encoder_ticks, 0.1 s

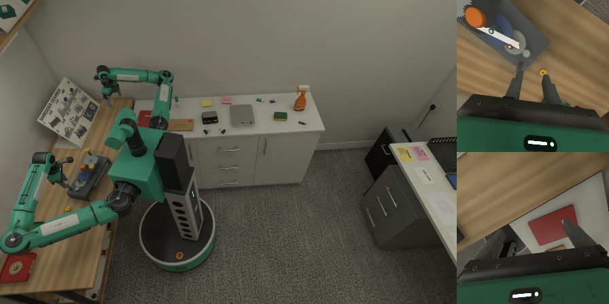R joints 114 79 -90 111 -77 110 -142, 457 -463 214, 1 0 -100, -8 -100 0, 110. L joints 103 45 -81 122 107 -100 -69, 448 162 182, 1 0 -100, -53 85 -1, 36. Torso joints 519. Base. Camera -552 720 1406, 13 -60 -79, -98 -20 0
3350,2948,1028,3308,1176,3305,438,110,3222,2558,1128,3438,3270,911,1267,36,519,0,0,2048

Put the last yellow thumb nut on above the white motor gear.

3349,2949,1028,3309,1175,3304,438,110,3229,2626,1095,3431,3254,917,1476,36,519,0,0,2048
